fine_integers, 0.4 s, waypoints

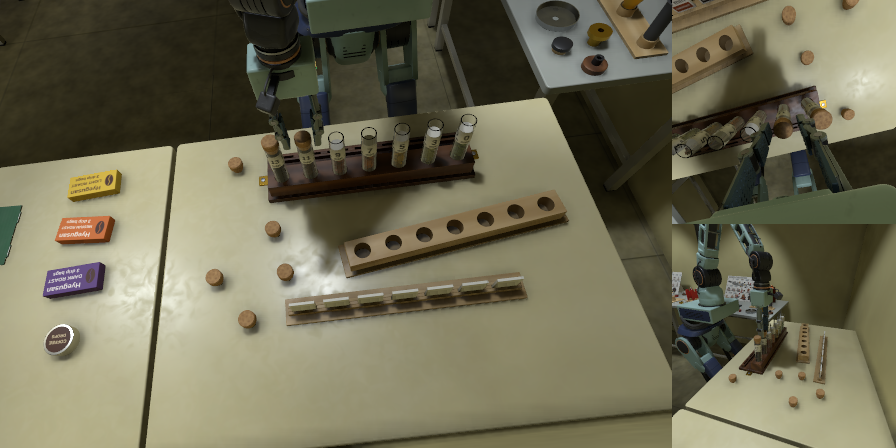R 406 -142 174, 0 1 -100, 0 -100 -1, 45. Base. Camera 868 -79 728, -44 -3 -90, 10 99 -8
40569,-14159,17384,-31358,73,10,4516,0,0,0

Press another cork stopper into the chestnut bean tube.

40569,-14201,18534,-31401,-17,28,4474,5,-6,2
